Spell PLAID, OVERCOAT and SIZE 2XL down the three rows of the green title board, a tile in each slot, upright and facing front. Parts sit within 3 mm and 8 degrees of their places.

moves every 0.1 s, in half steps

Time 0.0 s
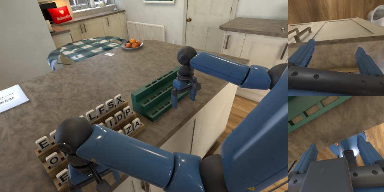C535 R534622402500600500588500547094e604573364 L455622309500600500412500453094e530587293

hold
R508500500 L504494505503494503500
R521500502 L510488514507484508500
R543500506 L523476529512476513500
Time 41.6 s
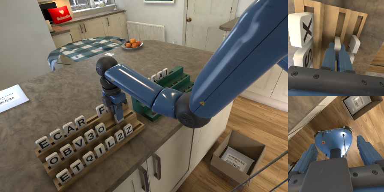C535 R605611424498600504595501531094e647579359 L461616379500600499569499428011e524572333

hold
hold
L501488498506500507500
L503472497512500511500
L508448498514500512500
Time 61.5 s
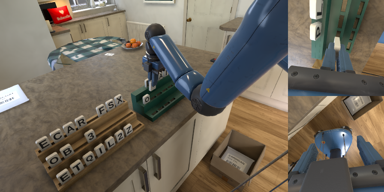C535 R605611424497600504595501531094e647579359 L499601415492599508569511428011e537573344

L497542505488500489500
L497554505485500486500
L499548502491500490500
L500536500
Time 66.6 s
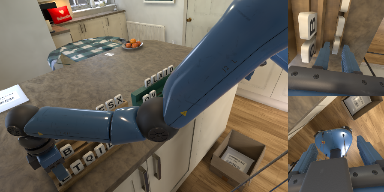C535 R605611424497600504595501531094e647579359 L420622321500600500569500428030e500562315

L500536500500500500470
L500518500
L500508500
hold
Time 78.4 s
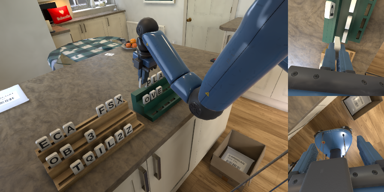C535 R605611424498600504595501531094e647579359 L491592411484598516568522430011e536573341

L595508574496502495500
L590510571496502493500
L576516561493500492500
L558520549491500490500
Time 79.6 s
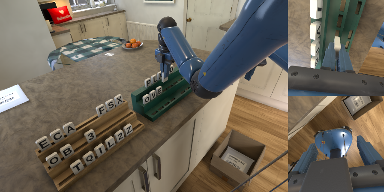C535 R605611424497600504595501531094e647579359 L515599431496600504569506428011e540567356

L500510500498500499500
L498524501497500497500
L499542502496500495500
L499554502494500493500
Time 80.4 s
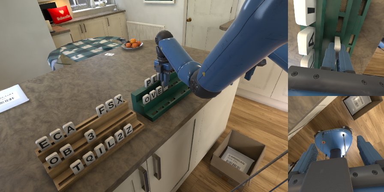C535 R605611425498600504595501531094e647579359 L515613432500600500569500428011e539567356

L501518498
L500514500
L500508500
L500502500
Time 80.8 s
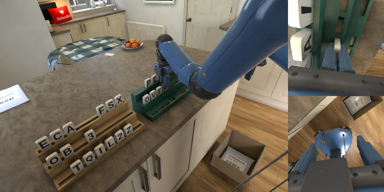C535 R605611424497600504595501531094e647579359 L515616431500600500569500428011e539567356

hold
hold
L500500500500500500519
hold
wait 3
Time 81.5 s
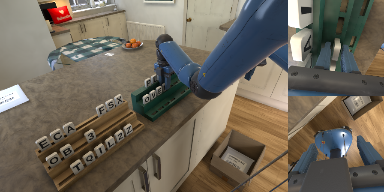C535 R605611424498600504595501531094e647579359 L515616431500600500569500428030e539567356

hold
L500494500
L500482500
L497466497
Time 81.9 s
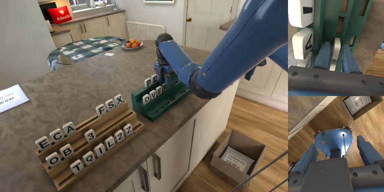C535 R605611424498600504595501531094e647579359 L515615431500600500569500428030e539567356

L491450492502500501500
L472448477503500503500
L447456455506500507500
L424468439506500507500
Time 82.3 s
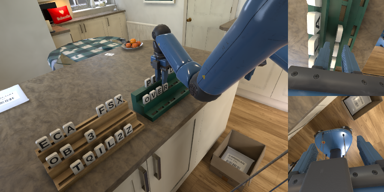C535 R605611425497600504595501531094e647579359 L508604426497600504569505428030e538569353

L409480427506500507500
L404488424
L404490422503500503500
L404488422501500504500
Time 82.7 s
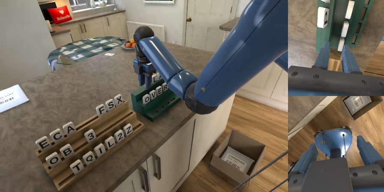C535 R605611424497600504595501531094e647579359 L487601409494600508569510428030e532572343

L404488424501500504500
L404488424
L404488422501500502500
L404488422
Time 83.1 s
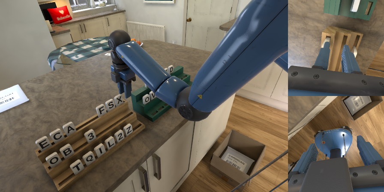C535 R605611424497600504595501531094e647579359 L466598392492599509569512428030e525571338

L404488424
L402488425498500501500
L402488425
L404486422498500499500
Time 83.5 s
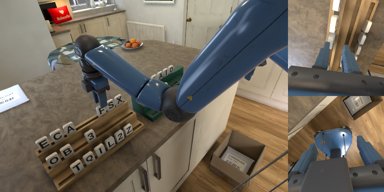C535 R605611424497600504595501531094e647579359 L444595375493599509569511428030e513567334

L406486422495500497500
L404488424495498497500
L405488426493500496500
L415492431492500494500
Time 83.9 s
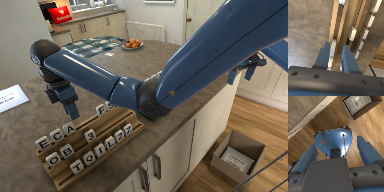C535 R605611424497600504595501531094e647579359 L422593358496600505569506428030e497558331

L431500443491500492500
L451506460492500494500
L472512477
L487512491
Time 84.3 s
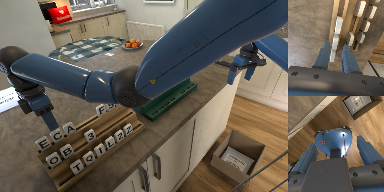C535 R605611424498600504595501531094e647579359 L411594348501600500569499428030e487548329

hold
hold
hold
hold
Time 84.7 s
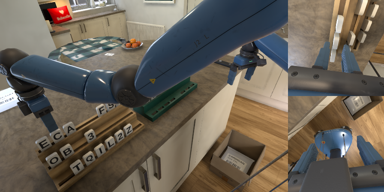C535 R605611424497600504595501531094e647579359 L410595348500600500569500428030e487548329

L500510500
L500522500
L502534499
L502542499
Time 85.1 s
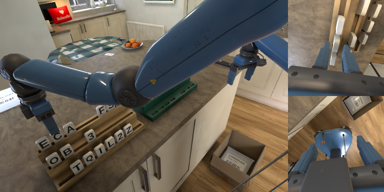C535 R605611424498600504595501531094e647579359 L410600348501600500569500428030e487549328

L500536500
L500524500501500502470
L500514500
L500508500500500500500
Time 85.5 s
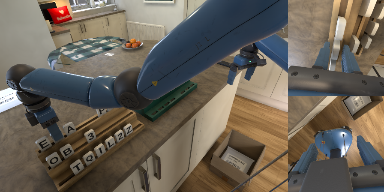C535 R605611424498600504595501531094e647579359 L410606348500600500569500428030e488550328

hold
hold
hold
hold
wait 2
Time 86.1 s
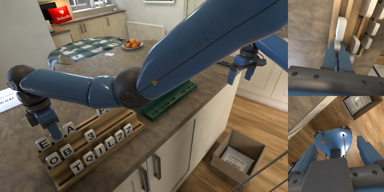C535 R605611424498600504595501531094e647579359 L410606348500600500569500428011e488549328

L502488499506500505500
L501472498509500510500
L503450495512500511500
L505430496512500511500
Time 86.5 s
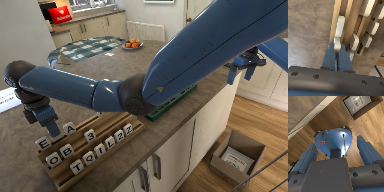C535 R605611424498600504595501531094e647579359 L411600348494600506569508428011e491553326

L508422500511500509500
L514426506511500509500
L534446523509500508500
L557468544509500508500
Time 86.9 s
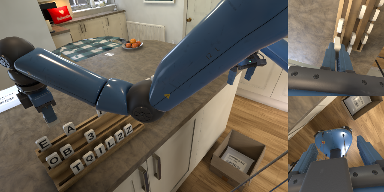C535 R605611424498600504595501531094e647579359 L415585350486598514568520429011e495557325

L579490562506500507500
L593504575506500505500
L599508579505500503500
L599508579504500501500
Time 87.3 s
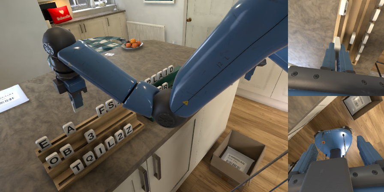C535 R605611424498600504595501531094e647579359 L434584365482597518567526430011e510567329

L599510579502500501500
L599512579502500501500
L599510579
L599510579
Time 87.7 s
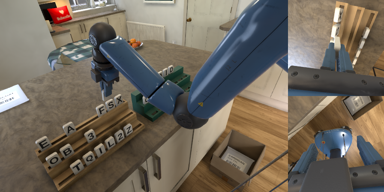C535 R605611424498600504595501531094e647579359 L456586383480596520567528431011e523572332

L599510579
L597508580
L597508580
L597508580499500496500
